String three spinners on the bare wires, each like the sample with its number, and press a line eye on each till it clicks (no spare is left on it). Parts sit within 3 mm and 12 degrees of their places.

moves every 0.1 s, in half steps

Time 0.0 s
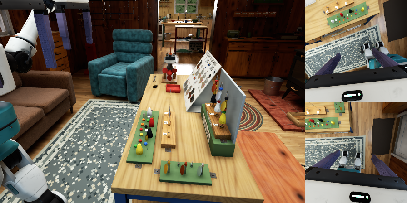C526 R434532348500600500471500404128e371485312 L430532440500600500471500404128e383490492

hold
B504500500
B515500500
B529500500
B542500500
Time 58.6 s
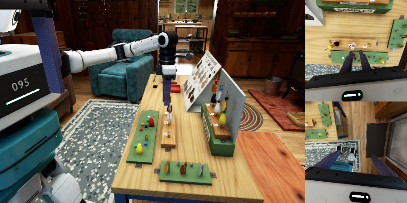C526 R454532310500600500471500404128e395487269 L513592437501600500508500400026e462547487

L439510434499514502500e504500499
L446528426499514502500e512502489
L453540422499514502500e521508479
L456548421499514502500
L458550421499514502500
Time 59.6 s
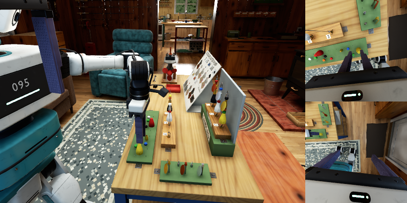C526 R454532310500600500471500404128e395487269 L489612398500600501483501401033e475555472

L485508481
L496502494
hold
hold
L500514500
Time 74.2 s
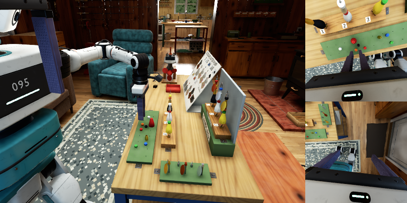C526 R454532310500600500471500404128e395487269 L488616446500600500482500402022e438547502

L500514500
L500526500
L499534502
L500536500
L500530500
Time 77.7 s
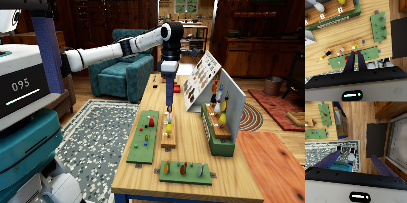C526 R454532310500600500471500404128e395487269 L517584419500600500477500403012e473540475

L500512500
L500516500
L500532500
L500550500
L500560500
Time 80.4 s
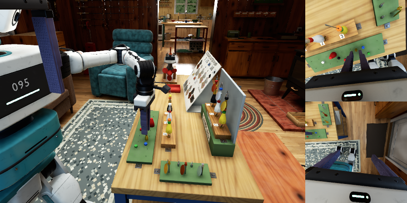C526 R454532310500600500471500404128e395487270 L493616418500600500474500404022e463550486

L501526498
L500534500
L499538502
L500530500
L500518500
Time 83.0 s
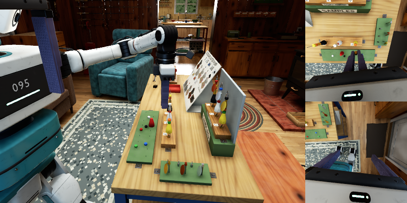C526 R454532310500600500471500404128e395487270 L513585418500600499508499400012e471541477

L535476501500488500500
L520492502501494498500
hold
hold
hold
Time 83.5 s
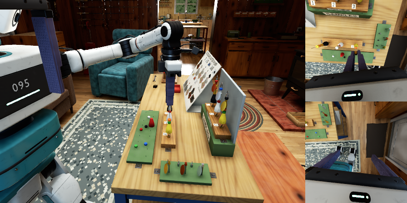C526 R454532310500600500471500404128e395487270 L517583418500600500512500401012e473540475

L501506498
L501510498
L500514500
L500516500
L500528500
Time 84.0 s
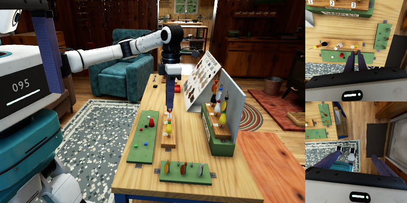C526 R454532310500600500471500404128e395487270 L517587418500600500512500401012e473541475

L500540500
L500548500
L500548500
L500536500
L500522500500500500514
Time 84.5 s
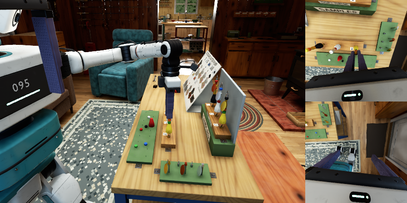C526 R454532310500600500471500404128e395487270 L517598418500600500512500401012e472546477

L500510500
L500504500
hold
hold
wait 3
L481496494500498500500
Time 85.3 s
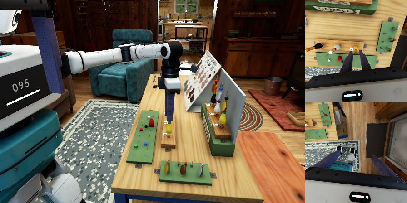C526 R454532310500600500471500404128e395487270 L517599418500600500512500401026e472546477

L466492481501494498500e497488503
L478494451502488494500
L500500420501482490492
L523508409504480489500
L540512408504478489500
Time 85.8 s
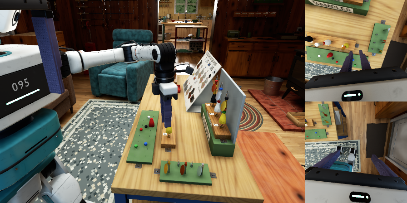C526 R454532310500600500471500404128e395487270 L515599403507600502524500403026e477544468

L548516408502478488500
L550520409502478488500
L546522410504478489500
L540522414504480489500
L531518430504484489500e512500422
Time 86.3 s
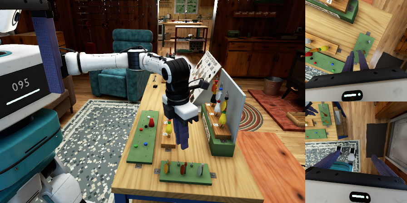C526 R454532309500600500471500404128e395487270 L527604378515599508544501410018e486546441

Re500500500 L520514452502488492500e505496445
L510508476499494496500
L504502493
hold
hold
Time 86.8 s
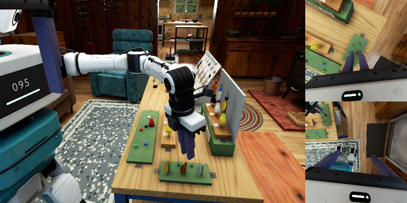C526 R454532310500600500471500404128e394487270 L529606371518598510549500413018e487545433

L500512500499498502500
L500526500497496503500
L500536500
L499538502
L500530500
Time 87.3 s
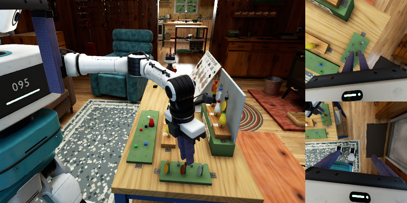C526 R454532310500600500471500404128e394487270 L529613371516598509551500414018e487549434

L500520500
L500508500
hold
L500500500500500500482
hold
hold
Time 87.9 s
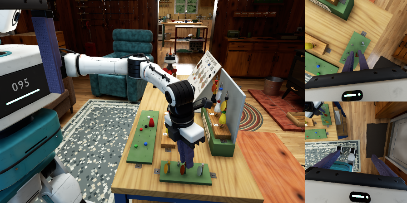C526 R454532310500600500471500404128e394487270 L529616371516598509551500414018e487550434

hold
hold
hold
L500496500
L500474500
L499450502
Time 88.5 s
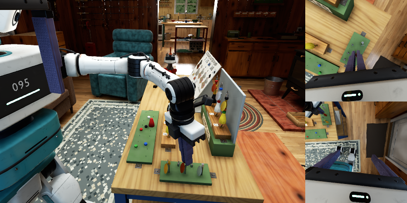C526 R454532310500600500471500404128e394487270 L529612371516598509551499414007e487549433

L491432516500498500500
L478428535499494502500e498462531
Re500500500 L464442560499484504500
L451462581498476506500e485486579
L446476592498472508500e477490591
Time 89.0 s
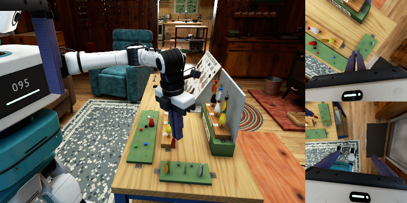C526 R454532309500600500471500404128e394487269 L520597386513599509562499421007e485543447

L445476594498470508500e471492591
L446478596498472506500e465492590
L453478596496472505500e457484589
L462478599496470507500e449484587
L473478603496472507500
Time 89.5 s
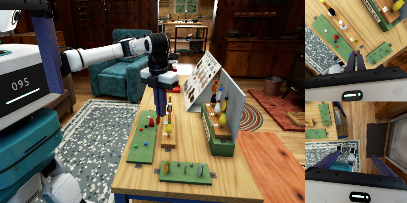C526 R454532310500600500471500404128e394487269 L508590413507599508581499441007e474539472

L487476605496472505500
L500474605497472503500
L516476602497472503500
L529478600497472503500
L540478597497472503500
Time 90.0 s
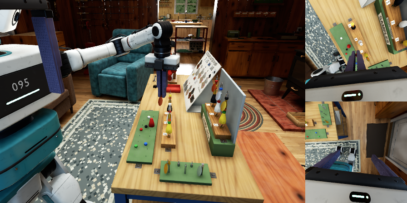C526 R454532310500600500471500404128e394487269 L512584441501600504594500465007e461541488

L545480596497472501500
L545488596496472501500
L540496592496472499500e486494510
L528508576498478499500
L516516555500484500500
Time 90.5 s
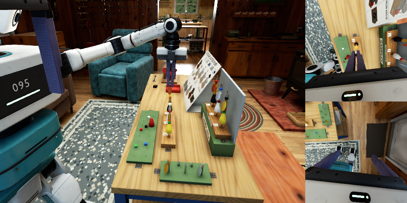C526 R454532310500600500471500404128e394487270 L522582465499600500599501488007e457540491

L507514530501492498500
L504506508501498498500
hold
hold
L500506500504500499500
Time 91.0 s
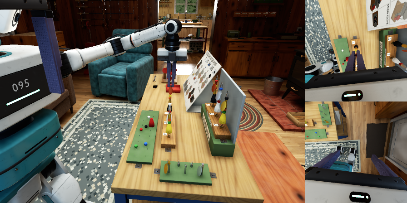C526 R454532310500600500471500404128e394487270 L522584467500600500600500490007e456541492

L500510500509500499500
L501510498
L501508498
L500508500
L500508500
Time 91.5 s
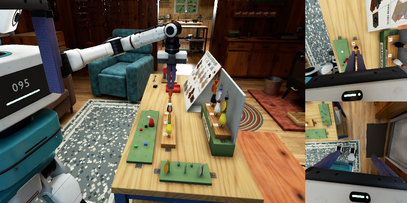C526 R454532310500600500471500404128e395487270 L522586467501600504600500490007e456542492

L500506500
hold
hold
L500516500
L500530500
